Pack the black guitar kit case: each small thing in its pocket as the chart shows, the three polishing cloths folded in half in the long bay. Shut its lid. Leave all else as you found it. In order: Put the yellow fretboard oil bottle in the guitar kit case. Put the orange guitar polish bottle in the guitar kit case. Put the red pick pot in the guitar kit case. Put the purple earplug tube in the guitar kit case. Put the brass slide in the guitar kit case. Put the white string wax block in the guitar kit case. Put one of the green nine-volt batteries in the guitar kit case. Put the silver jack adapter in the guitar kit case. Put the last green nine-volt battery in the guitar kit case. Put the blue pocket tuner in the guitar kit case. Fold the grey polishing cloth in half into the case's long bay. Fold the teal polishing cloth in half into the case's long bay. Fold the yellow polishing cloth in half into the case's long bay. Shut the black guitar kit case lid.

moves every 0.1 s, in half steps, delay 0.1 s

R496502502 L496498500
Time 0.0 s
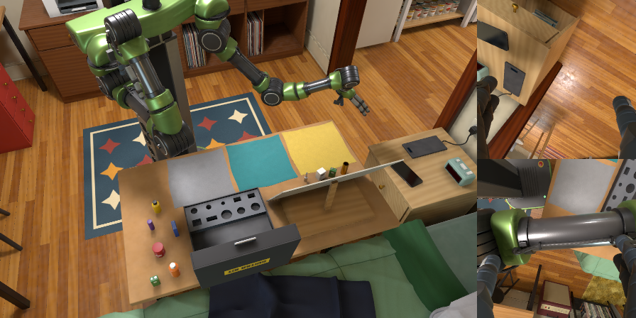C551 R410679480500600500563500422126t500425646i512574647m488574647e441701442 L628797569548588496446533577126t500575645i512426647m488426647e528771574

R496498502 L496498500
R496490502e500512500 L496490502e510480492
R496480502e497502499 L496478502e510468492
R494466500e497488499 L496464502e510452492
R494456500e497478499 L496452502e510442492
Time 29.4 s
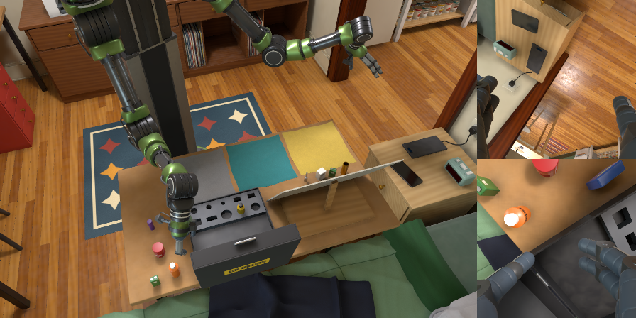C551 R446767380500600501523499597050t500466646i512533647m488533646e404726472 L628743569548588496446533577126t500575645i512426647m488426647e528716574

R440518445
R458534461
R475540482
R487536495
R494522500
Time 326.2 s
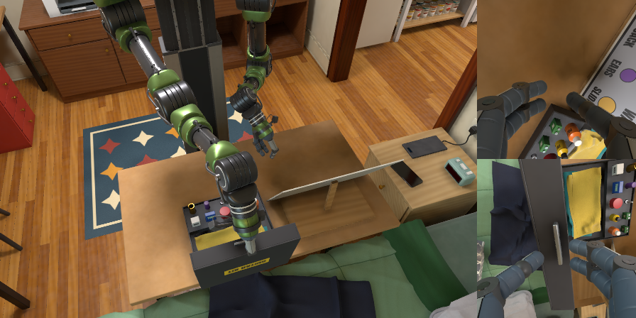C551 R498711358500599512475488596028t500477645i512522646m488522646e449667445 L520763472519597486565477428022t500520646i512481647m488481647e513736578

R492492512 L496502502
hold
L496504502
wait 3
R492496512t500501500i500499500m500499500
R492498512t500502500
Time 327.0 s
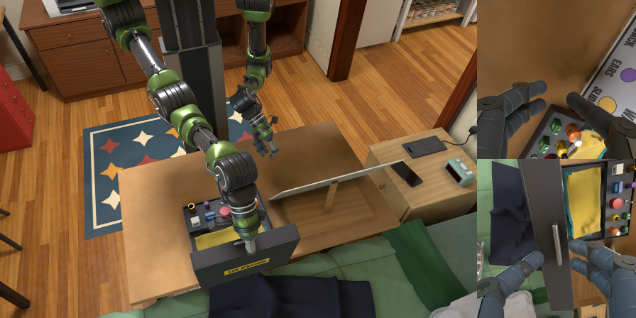C551 R498711358500599512475488596028t500477645i512522646m488522646e449667445 L520763472519597486565477428022t500520646i512481647m488481647e513736577

R490504513i500498500m500498500
R490506513t500502500i500499500m500499500
R491512515499500498500t500505498i500496499m500496499
R492510512t500504500i500496500m500496500
R492510512
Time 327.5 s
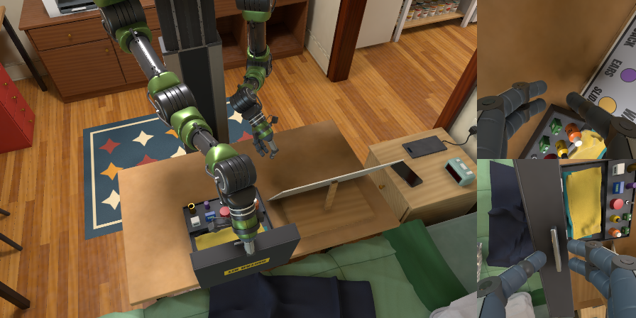C551 R498714358500599512475488596022t500481644i512520646m488520646e449669446 L520763472519597486565477428022t500520646i512481647m488481647e513736577

R492508512t500499501i500501501m500501501
R492506512t500504499i500497499m500497499
R492500512t500501500i500500501m500500501
Rt500504499i500497499m500497499
Rt500504499i500496499m500496499
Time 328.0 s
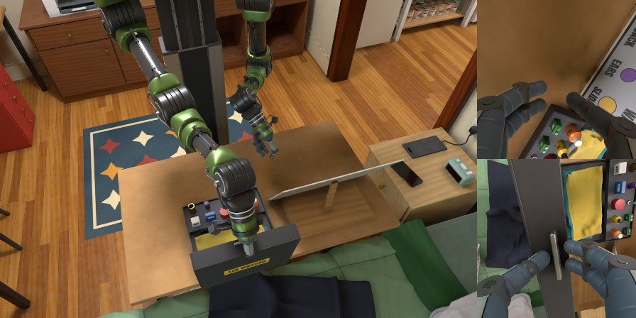C551 R497717359500599513475487596016t500484645i512517646m488517646e448672446 L520763472519597486565477428022t500520646i512481647m488481647e513736577

Rt500499500i500499500m500499500
Rt500502500i500498500m500498500
R495490509t500502500i500498500m500498500
R495490509499500498500t500504499i500497499m500497499
Rt500502499
hold
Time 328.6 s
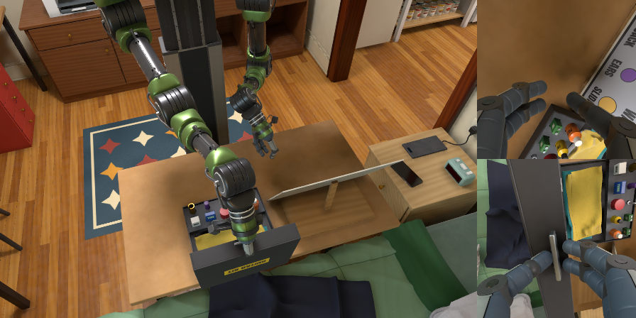C551 R497717359500599513475487596009t500488644i512515646m488513645e448670446 L520763472519597486565477428022t500520646i512481647m488481647e513736577

R492494512497500499500t500502500i500497500m500498500 L496502502
Rt500502500i500498500
Rt500497502i500500501m500501501
Rt500498501i500501501
Rt500501500i500499500m500499500
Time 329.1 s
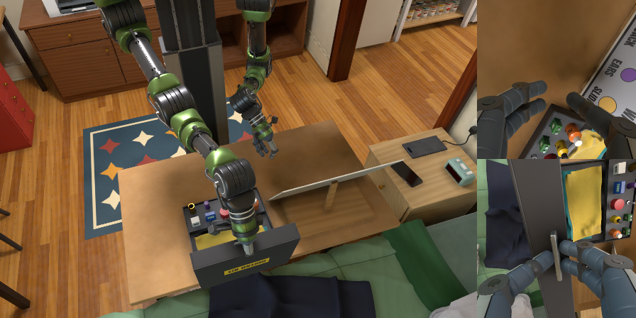C551 R497717359500599513475487596008t500487645i512512646m488513646e448671446 L519763472519597486565477428022t500520646i512481647m488481647e513736577

Rt500505498i500498499m500497499
hold
Ri500498499m500497499
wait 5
R493490509
hold
hold
R492492512495500498500
R491494519
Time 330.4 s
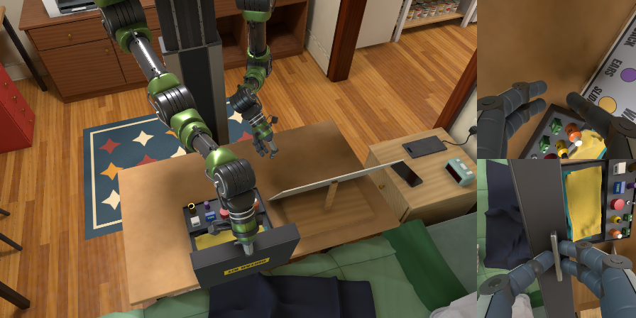C551 R497717359500599513475487596003t500490644i512510645m488511645e448672446 L519763472519597486565477428022t500520646i512481647m488481647e513736577

R488498529493500499500
R485496537490502498500i500499500
R483494544488500496500
R481496549485500495500
R481498553483500496500
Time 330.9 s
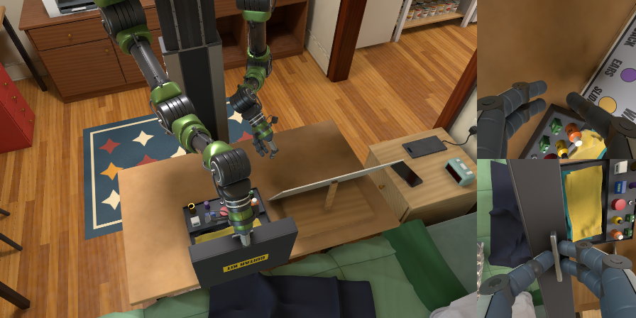C551 R495716365502600506475495597003t500490644i512510645m488510645e446688453 L520763472519597486565477428022t500520646i512481647m488481647e513736577

R479498559482500494500
R479500563482500494500
R478502568482500494500
R476506568482500494500
R476508568481500495500
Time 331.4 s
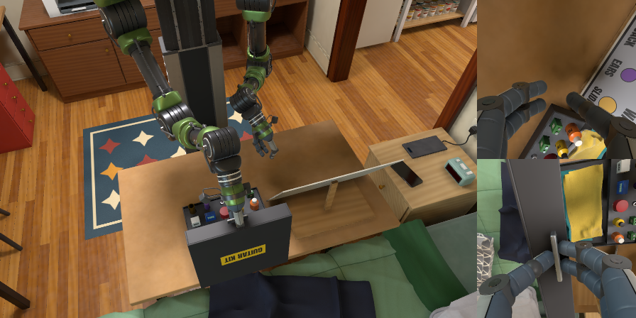C551 R491716378506599492475510596003t500490644i512510645m488511645e442706465 L519763472519597486565477428022t500520646i512481647m488481647e513736577

R476512568481500495500
R478514568481500495500
R478516568481500495500
R477520566481500495500t500502500
R477522566480500493500i500498500
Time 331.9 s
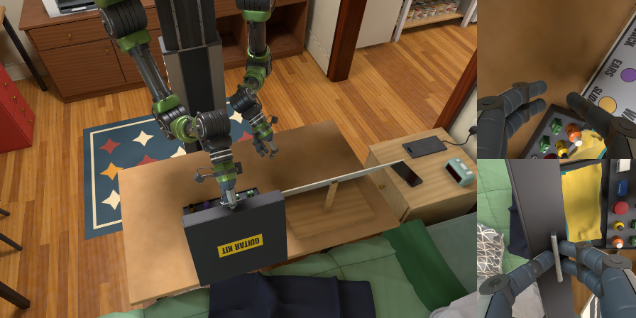C551 R487718392510597477476525594003t500490643i512510645m488511645e435721479 L519763472519597486565477428022t500520646i512481647m488481647e513736577

R479524565480500493500
R479528565480500493500m500497499
R479532563480500493500t500502499i500497499
R480534560478500494500m500496499
R480536560478500494500
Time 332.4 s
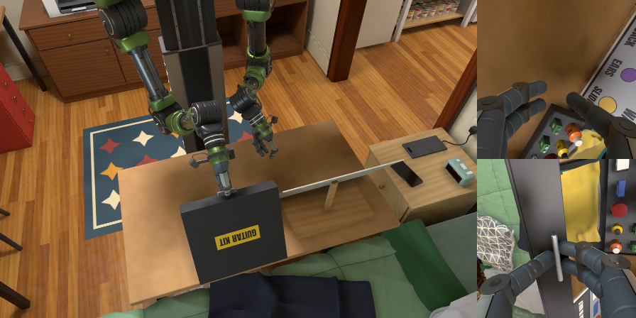C551 R483723405515591462477541588003t500490644i512510646m488511646e425732497 L519763472519597486565477428022t500520646i512481647m488481647e513736577

R481536558478500494500
R483538553480500493500
R485534547482500494500
R486532540485500495500
R490528532488500496500
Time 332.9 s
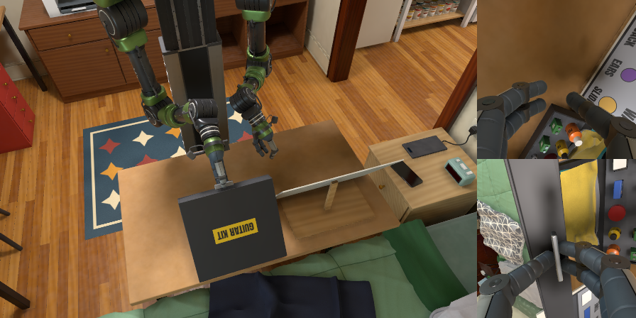C551 R480729415519584449480555581003t500490644i512510646m488511646e413738513 L519763472519597486565477428022t500520646i512481647m488481647e513736577

R493522525490500498500
R495514515
R497508508497500499500
hold
hold
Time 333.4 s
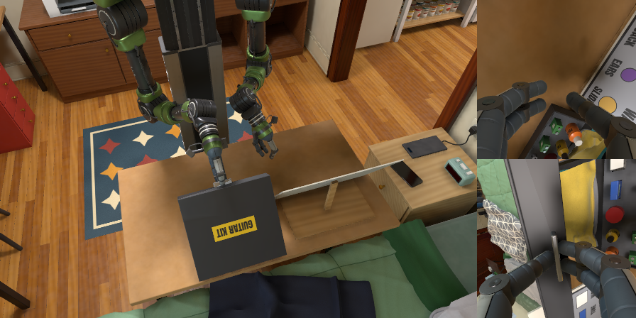C551 R479732418520581445480559579003t500490643i512510646m488511646e409738518 L519763472519597486565477428022t500520646i512481647m488481647e513736577

hold
R500508504499500498500
R498514510497500499500
R495524519493500499500
R494532526488500496500
R490540534485500495500
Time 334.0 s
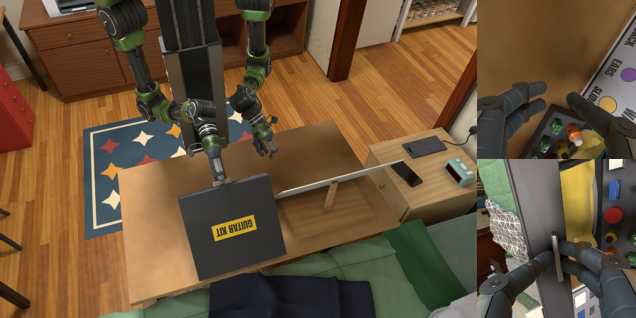C551 R478733420521579443481561577002t500491643i512510646m488511646e407739520 L519763472519597486565477428022t500520646i512481647m488481647e513736577

R488546540482500494500
R487552542480500493500
R488558544478500494500
R487562542478500494500t500501501i500496499
R489564541480500493500
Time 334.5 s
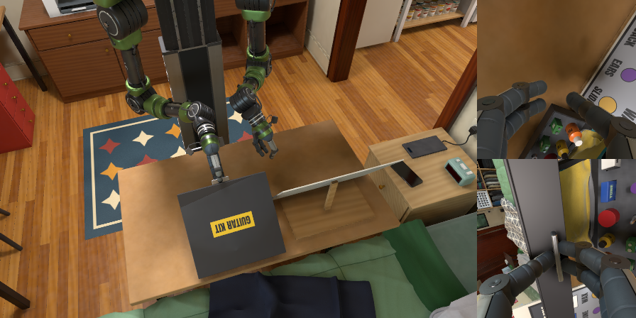C551 R476743429524568430484573566002t500491643i512510646m488511646e391738532 L519763472519597486565477428022t500520646i512481647m488481647e513736577

R489564537480498493500
R490566534482498494500
R492568532485498495500
R493570529488500496500
R492570527488500496500i500495498m500494498
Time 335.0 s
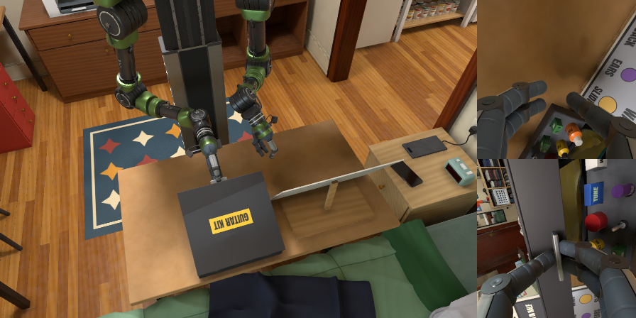C551 R473755437527557422487582555002t500491644i512511646m488512646e381735536 L519763472519597486565476428022t500520646i512481647m488481647e513736577

R495570524488500496500
R496568521488500496500
R497566519488500496500
R497562514490498496500
R498558512492498497500
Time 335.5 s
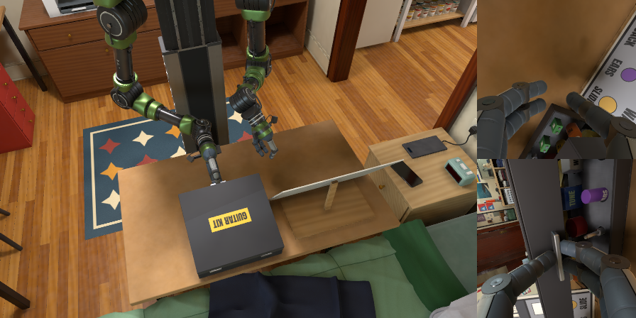C551 R472767442528549417490587548002t500492643i512511646m488512647e379735535 L519763472519597486565477428022t500520646i512481647m488481647e513736577

R499554509495500498500
R500550506497500497500
R500544504497500499500
R502538504497500499500
R501534502
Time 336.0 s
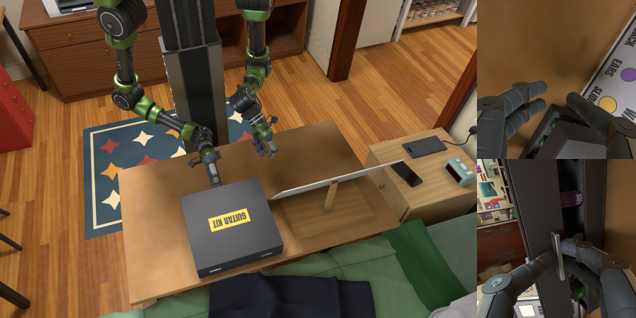C551 R471778444529544415491590543002t500493643i512512647m488512647e380736534 L519763472519597486565477428022t500520646i512481647m488481647e513736577

R503530501
R502526499499500498500
R502522499
R502520499
R502518499500500500500
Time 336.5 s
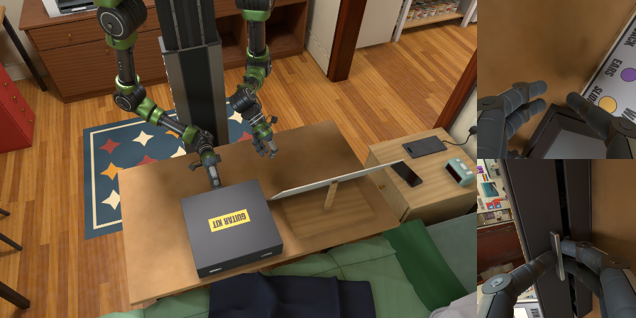C551 R471782445529543414492590542002t500493643i512511647m488512647e382736533 L519763472519597486565476428022t500520646i512481647m488481647e513736577

hold
R503510497
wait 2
R503508497
R503510497
R503512497
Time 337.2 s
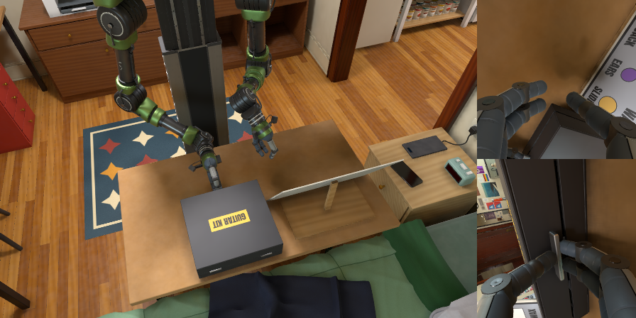C551 R471784445529542414492590542002t500492643i512511646m488512647e382736532 L519763472519597486565477428022t500520646i512481647m488481647e513736577

R503514497
hold
R503512497
hold
hold
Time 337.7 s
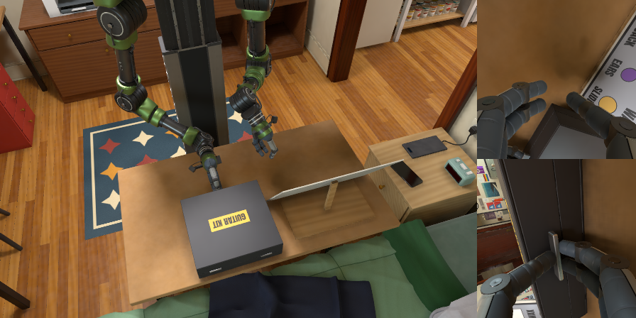C551 R471785445529542414492591542002t500491643i512510646m488511647e383736532 L519763472519597486565476428022t500520646i512481647m488481647e513736577

hold
R503508497i500498499m500497499 Lt500504500i500497500m500496500
R502508499t500501500i500501500m500501500 L499500503i500496500
R501506502t500498500i500502500m500502500 L501498502t500507500i500493500m500493500
R500504504t500499500i500501500m500501500 Lt500503500i500497500m500497500
R498504510t500498500i500502500m500502500 L501496502t500507500i500493500m500492500
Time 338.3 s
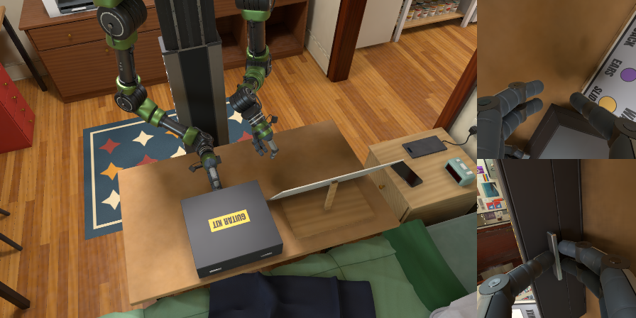C551 R471785445529543414492590542005t500489643i512511646m488512647e383736532 L520763472519597486565477428033t500526646i512475647m488476647e513736577

R498502516t500499500i500501500m500501500 L499494503t500503500i500497500m500496500
R494500522t500490501i500510500m500510500 L500492504t500508500i500491500m500491500
R493498529t500493501i500506500m500505500 L500492504t500503500i500497500m500497500
R490496532503500501500t500486501i500511500m500511500 L500492504t500509500i500491500m500492500
R489494535507498501500t500495501i500505500m500504500 L500492504t500503500i500497500m500497500
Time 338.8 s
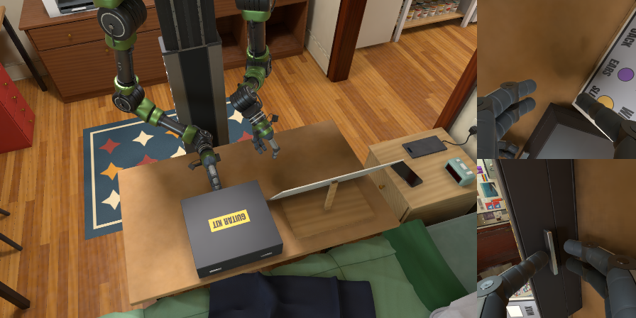C551 R470785450529543415491590543022t500479645i512519646m488519647e379736531 L520761472519597486565477428048t500533646i512468647m488468647e513736577

R489488535510498504500t500492501i500509501m500509500 L502492504t500509500i500491500m500491500
R487484536515500505500t500497500i500505500m500505500 L502492504t500503500i500497500m500497500
R486476534518500506500t500492500i500509500m500509500 L502490504t500510500i500490500m500490500
R485470532518500506500t500497500i500504500m500503500 L502490504t500503500i500496500m500497500
R486464530520500507500t500491500i500509500m500508500 L502488504t500510500i500490500m500490500
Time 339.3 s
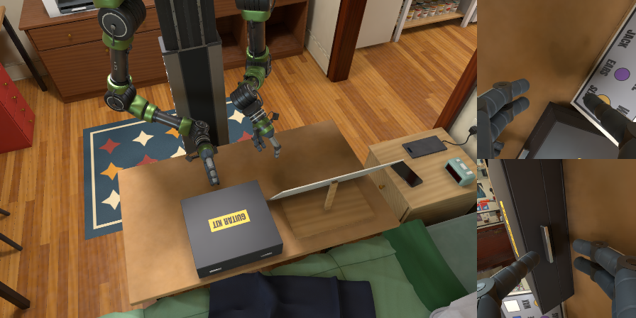C551 R467782456528552419489585551041t500470645i512528646m488528647e373734531 L520759472519597486565477428065t500542646i512460647m488460647e513736576

R485458526520500507500t500496500i500504500m500504500 L502488504t500503500i500496500m500496500
R486454523522500506500t500490500i500510500m500510500 L502488504t500510500i500490500m500490500
R486450519520500507500t500497500i500503500m500504500 L502490504t500504500i500496500m500496500
R487446516520500507500t500490500i500511500m500511500 L500490504t500509500i500491500m500491500
R488444514520500507500t500497500i500504500m500504500 L500490504t500505500i500495500m500495500
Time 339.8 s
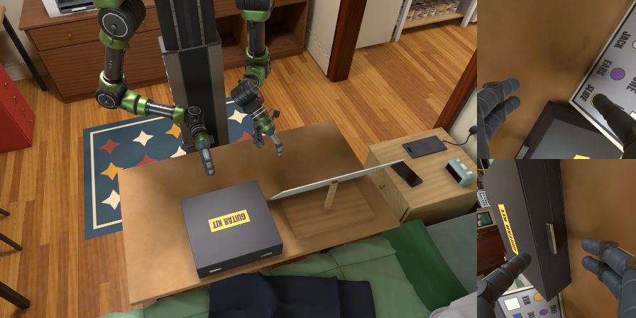C551 R464771461525567430484574565059t500461646i512537647m488538647e364730532 L521756473519597486565477428085t500552646i512449647m488450647e512736576

R489444511519500505500t500489500i500511500m500511500 L502490504t500509499i500491499m500491499
R489448509519500505500t500497500i500503500m500503500 L502490504t500505499i500495499m500495499
R492450506517500504500t500489500i500511500m500511500 L502492504t500508500i500491500m500491500
R492454506515500505500t500496500i500504500m500504500 L501492502t500504500i500496500m500496500
R493458503513500505500t500489500i500511500m500511500 L501494502t500508500i500492500m500492500
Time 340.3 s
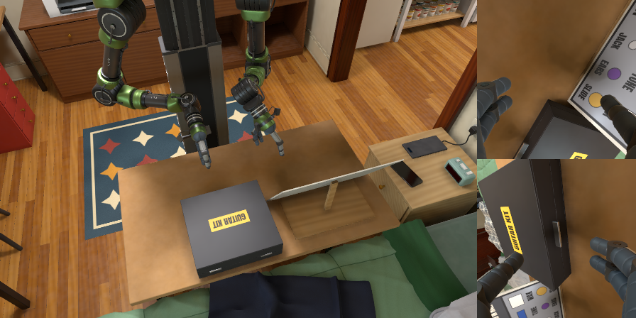C551 R461761462522576439482565574080t500451646i512548647m488548647e362729535 L521754473519597486565477428105t500562646i512439647m488439647e512736575

R493464503510500504500t500496500i500504500m500504500 L501494502t500504500i500496500m500496500
R495470504510500502500t500489500i500511500m500511500 L500496504t500508500i500492500m500491500
R497474503508500503500t500496500i500505500m500505500 L500496504t500503500i500496500m500496500
R498480505t500488500i500512500m500512500 Lt500507500i500493500m500493500
R498488505505500502500t500486500i500514500m500515499 Lt500505500
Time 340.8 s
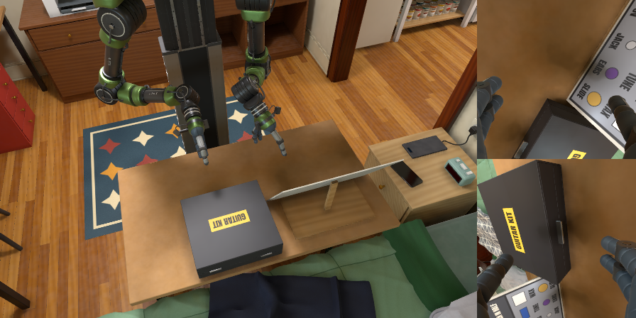C551 R460753462520581445480558579104t500439646i512560647m488560647e364729537 L522752473519597486565477428124t500571645i512430647m488430647e512737574

R500494504t500488500i500514499m500514499
Rt500492499
hold
Rt500498500i500501500
hold
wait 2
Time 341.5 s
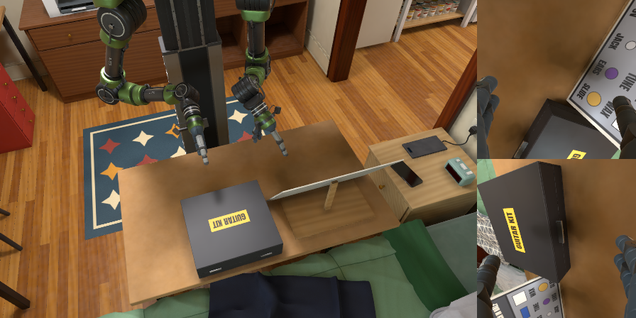C551 R460752462520582447480557580126t500425646i512574646m488574646e364730537 L522752473519597486565477428126t500575645i512426647m488426647e512737574

R500504506
R502504506
hold
hold
hold
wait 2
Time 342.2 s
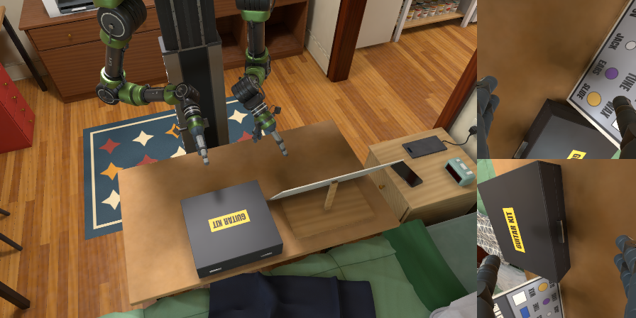C551 R460752462520582447480557580126t500425646i512574646m488574646e365730537 L522752473519597486565477428126t500575645i512426647m488426647e512737574

hold
hold
hold
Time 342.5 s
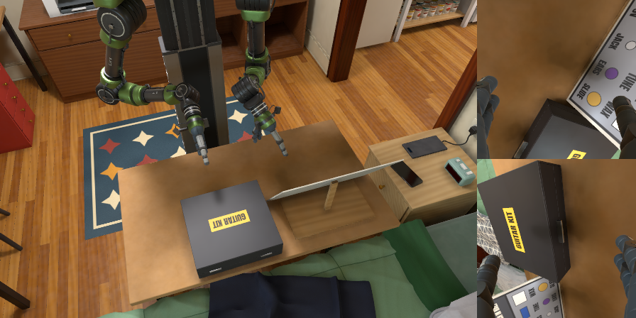C551 R460752462520582447480557580126t500425646i512574646m488574646e365730537 L522752473519597486565477428126t500575645i512426647m488426647e512737574

hold
hold
hold
hold
R500502506
done
